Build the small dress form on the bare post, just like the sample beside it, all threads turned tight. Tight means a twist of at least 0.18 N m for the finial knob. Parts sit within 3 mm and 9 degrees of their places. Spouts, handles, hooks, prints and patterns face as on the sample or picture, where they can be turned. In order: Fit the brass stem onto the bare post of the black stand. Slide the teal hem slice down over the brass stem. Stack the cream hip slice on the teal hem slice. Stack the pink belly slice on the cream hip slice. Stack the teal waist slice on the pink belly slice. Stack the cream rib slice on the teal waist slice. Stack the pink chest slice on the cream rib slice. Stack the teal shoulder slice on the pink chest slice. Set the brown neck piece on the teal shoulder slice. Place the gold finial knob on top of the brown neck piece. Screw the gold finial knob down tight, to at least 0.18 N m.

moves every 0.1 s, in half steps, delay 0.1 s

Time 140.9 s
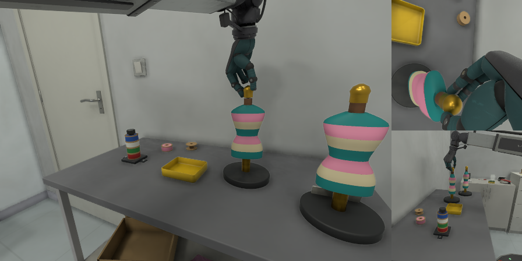C514 R537504382529588463478543587022t515526622i524564623m506562622r492530575l483531567e514451360

R513502506500616500500m500489496r500499496l502500496
R514500503499616498500r500499496l501499496
R512500500499616498500r500499496l501499496
R512502497500616500500r500499496l500499496
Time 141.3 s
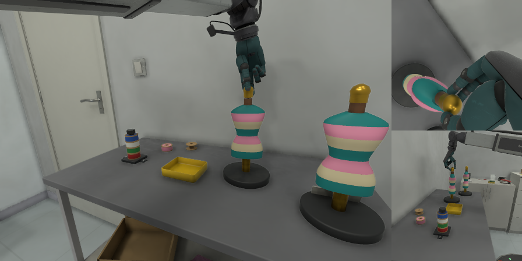C514 R538504382492588453550544574022t515525622i524563622m506562623r492529571l484530561e514451365

R511502495500616500500t501521493r500499496
R509500492499616498500r500499496
R508500490499616498500i499491498r500500496l500501499
R505502490500616500500
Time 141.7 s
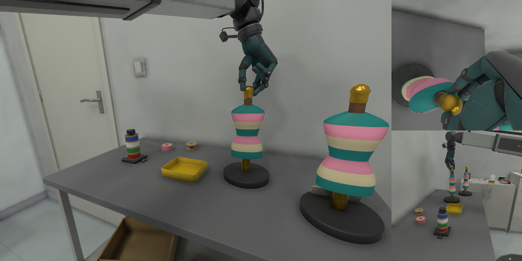C514 R539504381460588474589544512022t515525622i524563623m506562623r492528567l483530558e517450369

R503502489498616501500t501515496i499494499m500492497r500500497l500501499
R500500488498616501500t501517495i498493498r500500497
R498500489498616501500t501519494i498491498m500490496
R496502490498616501500t502521493i498490497m499489495
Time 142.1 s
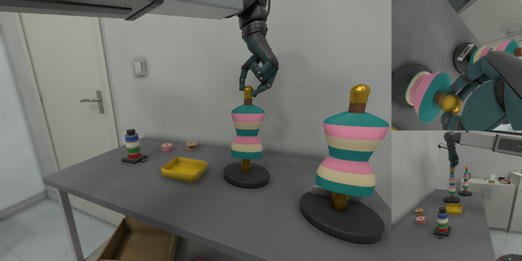C514 R538504380454588512569544442022t515525622i524563623m507562623r492528564l483531557e523450370

R495502492498616501500t501515496i499494499m499492497
R491500494500614500500t501516495i499494498
R490500495500614500500t502519494i498493498m500491496
R489502497501616502500t502521494i498491498m500490496
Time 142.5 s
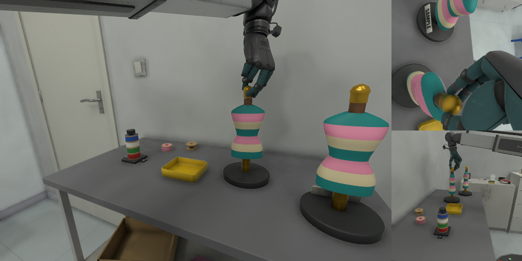C514 R538504380478588541504543410022t515525622i524563623m506562623r492528564l483531557e526450366

R488502500501612502500t502518494i498492498m500491496
R491500501499590503500t502520494i499491498m500490496
R494500502499562503500t502522493
R497500502500532500500
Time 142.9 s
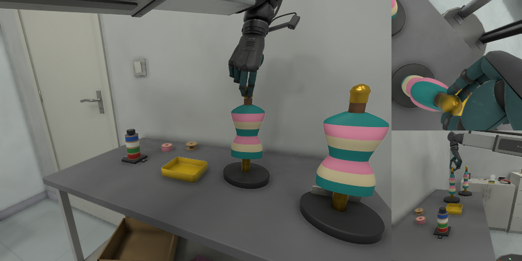C514 R537504380507589546448543426022t515525622i524563623m506561623r492528564l483531557e526451362

hold
hold
R501500502501502502500t502517495i498493498m499492497
Rt500506499i499498500m500497499r500500499
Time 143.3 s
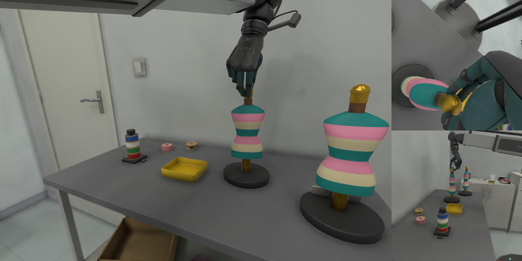C514 R537504380510589545444543429022t514525622i524563623m506561623r492528564l483531557e526450362

R501500502500500500500t500499500i500501500m501500500r500500501
R501500502500492500500m500501500r499500500
R503502501500476500500t500499500i500501500r500500499
R507502500500456500500i500501500m500501500r500500499
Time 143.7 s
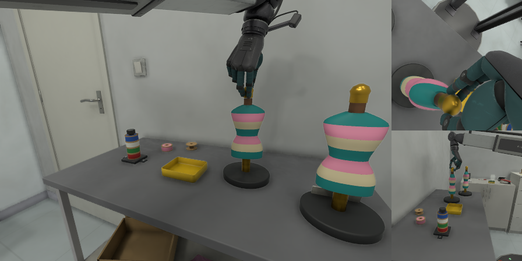C514 R537504380506589546449542425025t515523622i525564623m506563623r492528565l483531557e526451363

R510502501502426499500t500497500i500505500m500503500
R511500503502402499500t500495499i500508499m500509499r500500503l500500504
R511500503500388500500t500497499m500510499r500499505l500500505
R510500505499386498500t500501500i499504500m500506500r499502508l500501509
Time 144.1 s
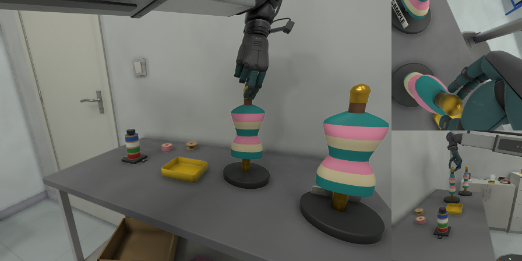C514 R538504380477588542504544410037t515519622i524571623m506571622r492528567l483531559e527450366

R510500508499386498500r499501506l500500505
R508500509500386500500t500503500l500500506
R506500510500386500500r500501503l500500505
R503500512502386499500t500501500r500501503
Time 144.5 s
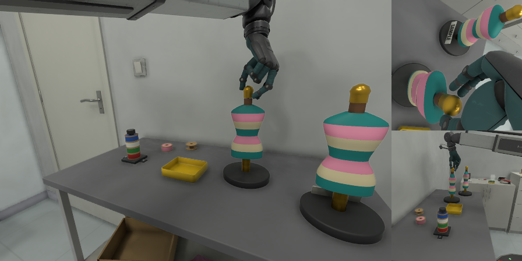C514 R539504380453588511568544441036t515522622i524573623m506573623r492529575l482531567e523451370

R501500513502386499500r500501502
R499500513502386499500r500501502l500501502
R496500512502386499500
R495500510502384499500l500501502
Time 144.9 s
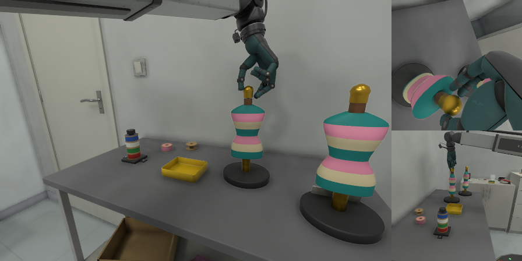C514 R539504381459588474589544511035t515522622i524573623m506573623r492531578l482532569e518451370

R494500509500384500500
R493500507500386500500
R490502506502386499500
R489502502503386501500
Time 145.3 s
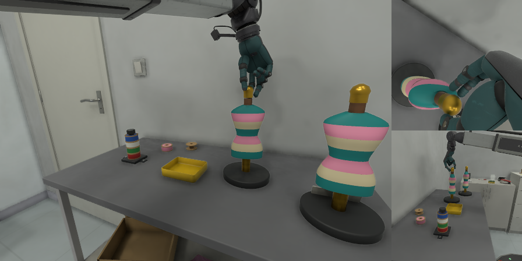C514 R538504382492588453552544573035t515522622i524573623m506573623r492531578l482532570e514451365

R488500500501386502500
R490500499500386500500
R491500496500386500500
R491500494500386500500
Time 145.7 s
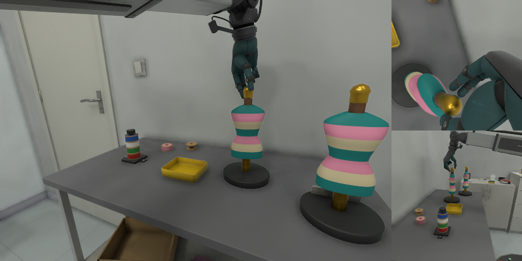C514 R537504382529588462481544588035t515522622i524573623m506573623r492531578l482532570e514451360

R493500493501386502500
R496502490499386503500
R498502489498386501500
R500502488498386501500
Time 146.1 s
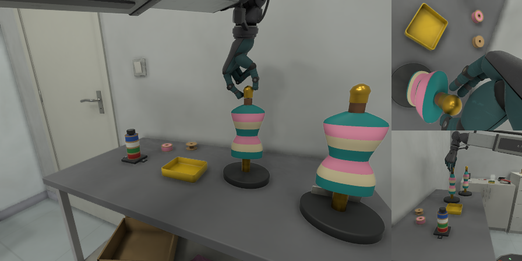C514 R536504381547588496423543546035t515522622i524573623m506573623r492531578l482532570e518451357

R503500489500386500500
R504500491500390500500
R505500492498408501500
R506502494498432501500
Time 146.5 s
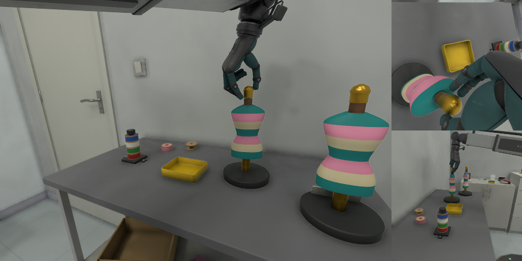C514 R536504380536588530412543480035t515522622i524573623m506573623r492531578l482532570e523451358

R505502497498458501500
R502500499498476501500
hold
R501500502499498498500
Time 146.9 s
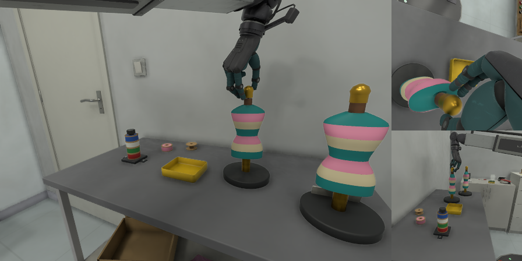C514 R536504380529589536418542461035t515522622i524573623m506573623r492531578l482532570e524451359

hold
hold
R501500502500504500500t500502500i500497500m500498500
R501500502500506500500t500505500i500494500m500495500
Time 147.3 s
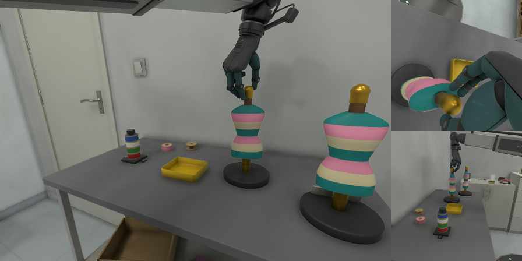C514 R536504380530588536418543462034t515523622i524572623m506572623r492531578l482532570e524451360

R501500502500506500500i500493500m500495500
R501500502500508500500t500499500i500493500m500495500
R499500503500520500500t500499500i500493499m500495500
R498500504500538500500i500498500m500495500
